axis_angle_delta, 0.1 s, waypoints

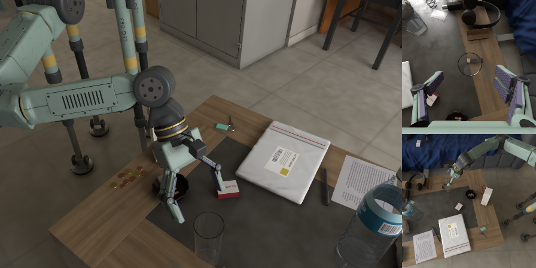R 699 391 181, 39 34 -85, 65 -76 0, 102. Camera 1093 398 719, -74 -1 -67, -2 100 1

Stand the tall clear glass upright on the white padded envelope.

position: 1.0 1.0 -2.0; rotation: -0.96 0.14 -0.23 0.3
